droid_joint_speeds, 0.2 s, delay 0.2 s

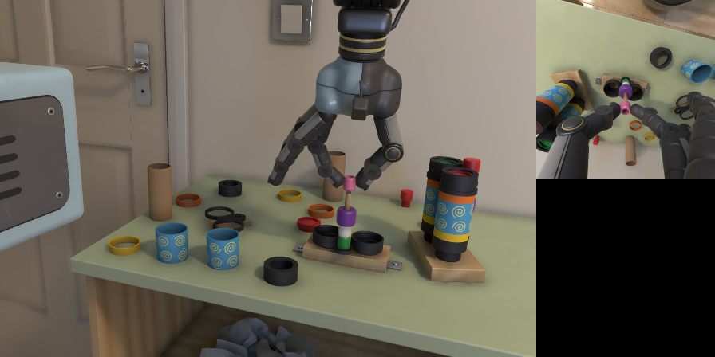R joints 35 41 27 116 -34 20 -89, 685 -114 929, 20 7 -98, -27 96 1, 14, tips 0 -20 176, 30 105 170, 0 17 179, -30 105 171. Torso joints 582. Camera -14 -318 1144, 86 42 -30, 44 -90 3

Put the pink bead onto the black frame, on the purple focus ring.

[-0.07, 0.08, -0.09, -0.01, -0.05, -0.09, 0.04, 1.00, 0.000, -0.015, 0.003, 0.000, 0.000, 0.000, 0.000, 0.025, 0.011, 0.000, 0.000, 0.000, 0.000]
